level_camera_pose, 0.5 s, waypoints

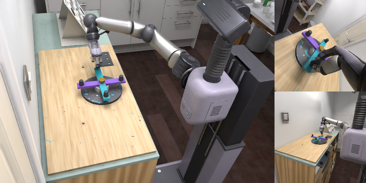R -121 791 1051, 0 100 0, 30 0 -96, 13, tips 13 26 104, 20 52 105, 6 52 105, -8 36 47. Base. Camera 898, 6 67 74, 100 -9 0
R470698513500600500530500404013t500500500i500500500m500500500r500500500 B500500500

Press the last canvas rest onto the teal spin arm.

R470699513498600494530495405001t503521492i498489496m499489495r500499501
